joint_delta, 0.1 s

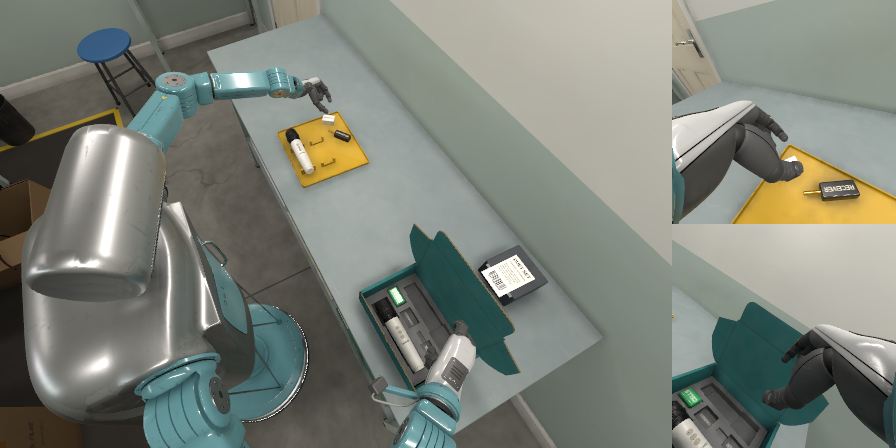R joints 16 63 11 121 77 -56 13, 500 -319 262, 32 36 -88, 88 24 42, 34, tips 15 13 124, 15 81 125, 6 44 74. L joints 76 65 -81 70 58 -33 85, 644 512 101, 42 -35 -84, -63 -78 1, 24, tips 15 -20 124, 15 -74 125, 7 -43 74. Torso joints 283. Base. Camera 285 -336 939, 19 43 -88, 89 -45 -3

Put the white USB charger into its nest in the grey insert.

R500500500500500500500501t500500500i500500500m500499500 L479479499447505535488499t500500500i500500500m500500500 B500500500
